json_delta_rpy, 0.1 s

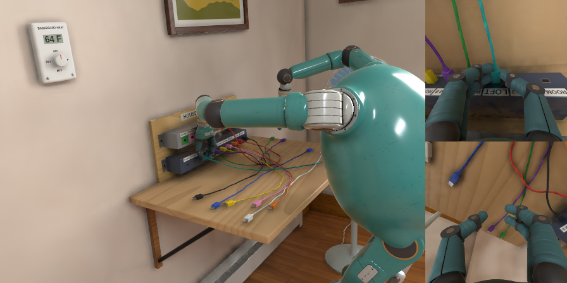R 518 -302 124, 10 -7 -99, 72 69 2, 29, tips 0 -24 146, 12 23 147, -12 23 146. L 657 101 72, 16 -6 -99, 4 100 -5, 10, tips 0 14 145, 12 -12 146, -12 -14 147. Base. Camera -376 1142 553, 66 -70 -27, -74 -67 -9

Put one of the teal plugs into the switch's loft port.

{"left": {"grip": 0.23, "thumb": {"thumb_x": 0.0, "thumb_y": 3.2, "thumb_z": 0.3}, "index": {"index_x": 0.0, "index_y": -2.4, "index_z": 0.3}, "middle": {"middle_x": 0.0, "middle_y": -2.3, "middle_z": 0.2}}}
